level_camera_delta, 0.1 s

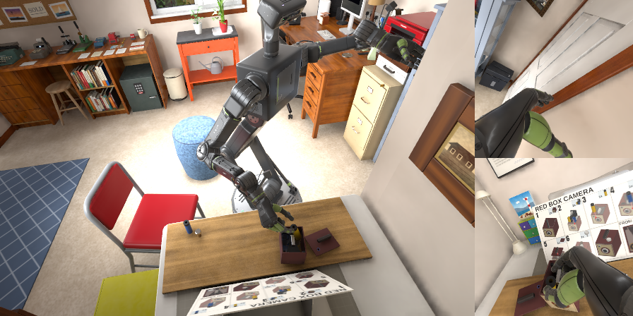R 130 791 459, 81 57 -12, -15 0 -99, 18, tips 15 24 124, 16 70 125, 6 43 73, -10 40 65, -21 39 59. L 598 386 834, 18 20 -96, -94 -26 -22, 96, tips 15 12 123, 21 -106 124, 4 -106 125, -13 -107 122, -28 -104 102. Base. Camera 939, -5 69 72, 100 8 0

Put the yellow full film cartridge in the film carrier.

R505512500500500500499t500498500i500502500m500500501r500500500l500499500 L500500500500500500500 B500500500
